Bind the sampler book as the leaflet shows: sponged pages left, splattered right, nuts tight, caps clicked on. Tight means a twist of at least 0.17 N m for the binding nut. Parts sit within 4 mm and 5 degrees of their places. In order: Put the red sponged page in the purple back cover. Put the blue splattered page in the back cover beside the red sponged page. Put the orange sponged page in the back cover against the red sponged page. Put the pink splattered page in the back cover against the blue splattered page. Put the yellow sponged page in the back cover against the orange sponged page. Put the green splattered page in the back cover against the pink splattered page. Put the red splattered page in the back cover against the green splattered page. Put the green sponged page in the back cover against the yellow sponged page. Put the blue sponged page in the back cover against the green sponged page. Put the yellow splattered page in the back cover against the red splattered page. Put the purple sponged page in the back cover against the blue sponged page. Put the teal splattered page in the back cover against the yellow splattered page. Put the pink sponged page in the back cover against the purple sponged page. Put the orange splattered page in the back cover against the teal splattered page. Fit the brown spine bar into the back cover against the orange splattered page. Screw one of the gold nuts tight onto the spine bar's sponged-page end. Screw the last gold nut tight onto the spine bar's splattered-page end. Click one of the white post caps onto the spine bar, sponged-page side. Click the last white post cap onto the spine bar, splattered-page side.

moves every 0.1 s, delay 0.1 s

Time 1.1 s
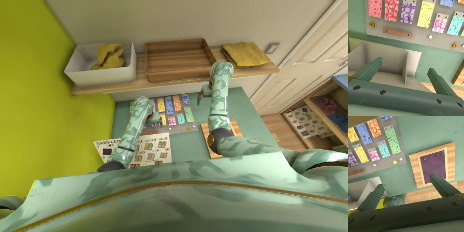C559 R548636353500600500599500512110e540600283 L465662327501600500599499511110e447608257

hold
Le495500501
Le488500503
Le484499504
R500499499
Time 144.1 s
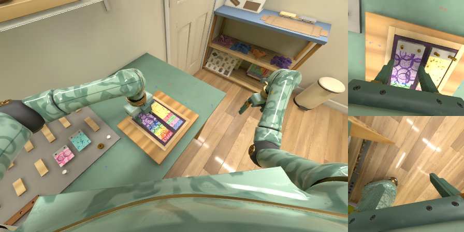C559 R602633336499600500599501511110e577604273 L466620318500600500563500578057e400565287

hold
hold
hold
L500500499500500500510
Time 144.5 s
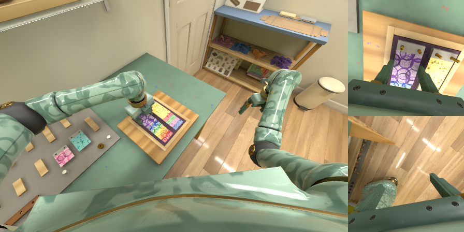C559 R602633336499600500599500511110e577604273 L466621318500600500563500578057e400566286

L500500499500500500508
hold
hold
L500496500
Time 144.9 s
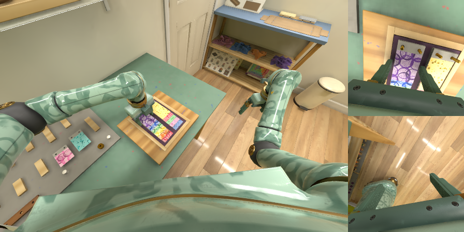C559 R602633336499600500599500511110e577604273 L466621318500600500563500578065e400566286

L500491500
L497485499
L493482497
L486485495
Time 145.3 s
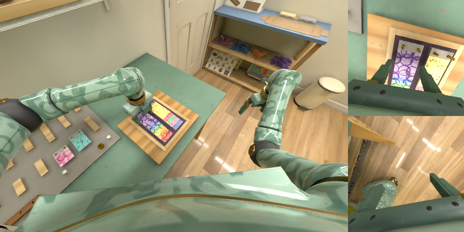C559 R602633336499600500599501511110e577604273 L465617318500600500563500578065e399563287

L477492492
L466497489e473499479
L457499486e467499471
L453500484e465496466
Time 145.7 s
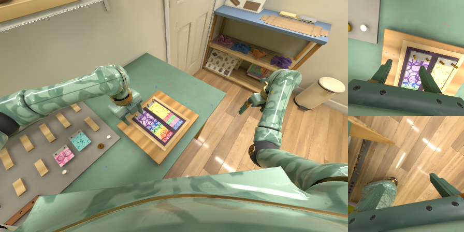C559 R602633336499600500599501511110e577604273 L455614315500600500563500578065e390561281

L451500483e466493463
L450500484e469492461
L450501484
L452504484
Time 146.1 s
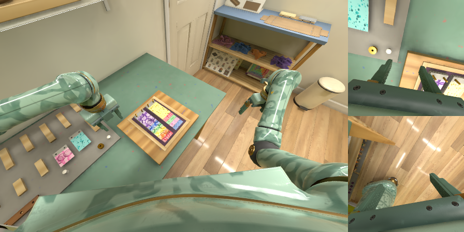C559 R602633336499600500599501511110e577604273 L431614308501600500563499578065e375558265

L452509484
L453514484
L453517485
L455515486
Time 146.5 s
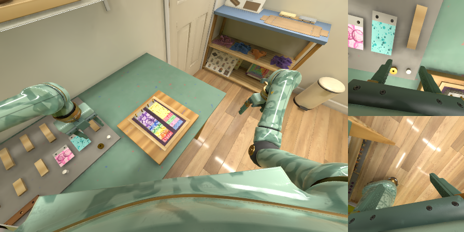C559 R602633336499600500599501511110e577604273 L410619301501600500563499578065e365553246

L459511486
L467506489
L478503493
L488501496
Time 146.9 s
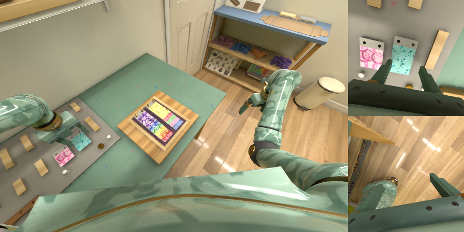C559 R602633336499600500599501511110e577604273 L394623296501600500563499578065e362548234

hold
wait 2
L500500500
hold
L500503499
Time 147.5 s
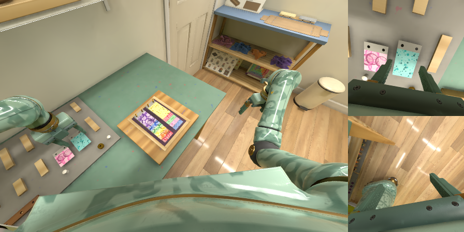C559 R602633336500600500599500511110e577604273 L392623295500600500563500578065e361546232

L501506498
L501508498
L501509499
L500509499
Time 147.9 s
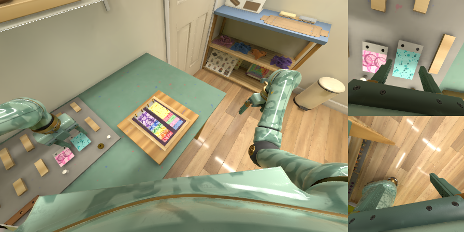C559 R602633336500600500599500511110e577604273 L392626295500600500563500578065e362547233

L500507499
L500506500500500501500
L500505500
hold
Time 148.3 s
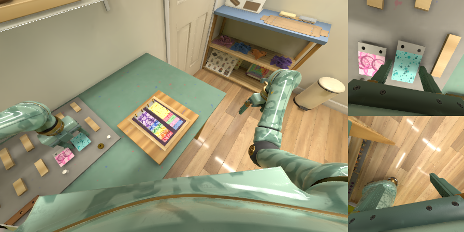C559 R602633336500600500599500511110e577604273 L392630295500600500563500578065e362549233

hold
hold
L500499500500500500460
L500500500500500500460
L500500500500500500460
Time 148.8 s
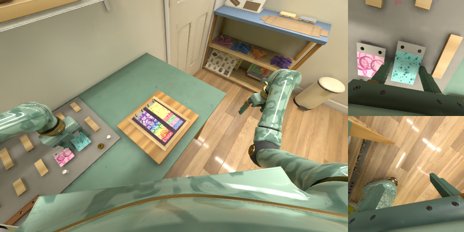C559 R602633336500600500599500511110e577604273 L392630295500600500563500578058e362549234

L500500500500500500490
L500496500500500500490
L500490500500500500490
L503482501
L507475502
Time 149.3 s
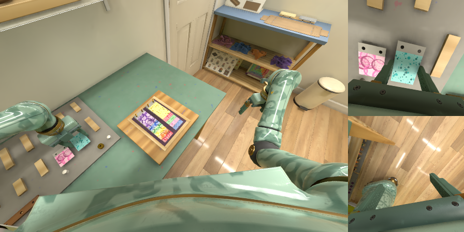C559 R602633336500600500599500511110e577604273 L392628295500600500563500578057e362548233

L516474506
L526479512
L536483517
L543486521500500499500
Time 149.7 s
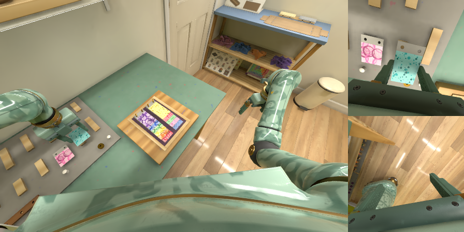C559 R602633336500600500599500511110e577604273 L399618298500600500563500578057e362548237

L548490522
L549495522
L549498523
L549499523
